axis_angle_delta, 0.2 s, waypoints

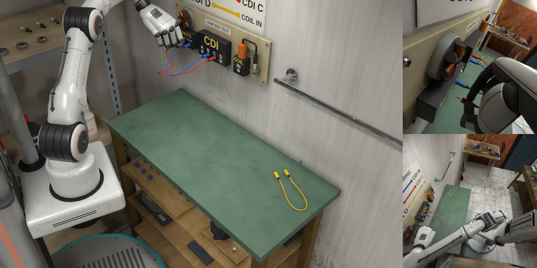R 579 430 283, 26 2 -97, 31 -95 7, 0, tips 25 53 155, 27 78 157, 9 64 89, -14 61 80, -31 59 73. Base. Camera 67 -999 1049, 31 71 -63, 91 -41 -2

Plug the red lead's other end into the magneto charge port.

position: 0.1 0.1 0.0; rotation: 0.26 -0.68 -0.69 0.3; thumb: 0.4 2.7 -1.6; index: 0.5 -2.6 -1.8; middle: 0.0 0.0 0.0; ring: -0.1 0.0 0.0; little: 0.1 0.0 0.1
base: 0.0 0.0 0.0
